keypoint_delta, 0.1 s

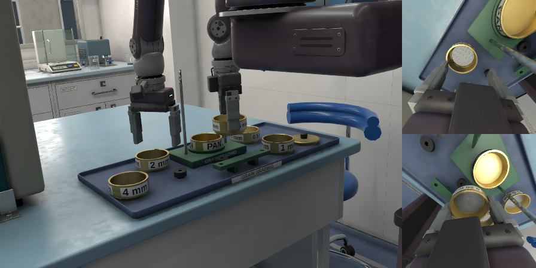R 55 243 978, 1 100 0, -14 0 99, 83. L -125 269 949, 0 100 1, 92 0 -39, 94. Base. Camera 351, -2 27 96, 100 6 0

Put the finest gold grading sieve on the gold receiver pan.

R472505520496499509499500488 L485510509498502500498500500 B500500500
